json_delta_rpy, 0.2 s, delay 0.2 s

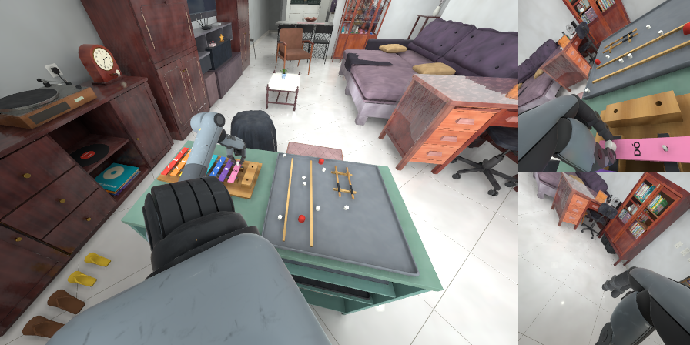R 335 -502 365, 0 0 -100, 100 0 0, 96, tips 17 -13 122, 29 106 123, 6 107 125, -18 107 121. L 274 618 61, 0 -1 -100, -99 17 0, 2, tips 17 -33 124, 25 -59 125, 6 -44 68, -13 -41 60. Base. Head 62 46. Camera 88 71 577, 33 61 -72, 88 -47 0

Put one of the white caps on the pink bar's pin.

{"left": {"grip": 0.06, "thumb": {"thumb_x": -0.2, "thumb_y": 1.8, "thumb_z": 0.1}, "index": {"index_x": 0.1, "index_y": -2.0, "index_z": 0.2}}}
